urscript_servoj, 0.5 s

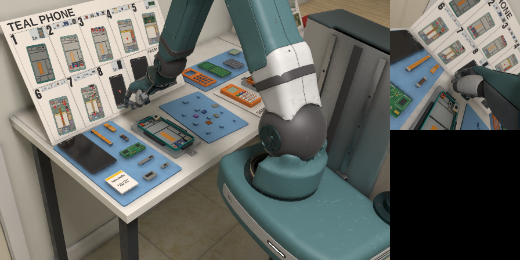R joints 87 32 125 -14 -12, 95 -498 863, -12 -3 -99, 22 -98 0, 0, tips 33 81 93, 29 112 120, 5 40 66. Torso joints 628. Base. Camera 534 382 1507, -47 -67 -58, -84 54 7
servoj([1.5160, 0.5502, 2.1800, -0.2439, -0.2037])
rq_move(255)
set_thumb([0.033, 0.081, 0.093])
set_index([0.029, 0.112, 0.120])
set_middle([0.005, 0.040, 0.066])
set_torso([0.628])
set_base([0.000, 0.000, 0.0000])

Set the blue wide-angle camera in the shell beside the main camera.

servoj([1.5159, 0.5107, 2.1822, -0.2062, -0.2036])
set_thumb([0.033, 0.078, 0.095])
set_index([0.029, 0.110, 0.121])
set_middle([0.005, 0.040, 0.064])
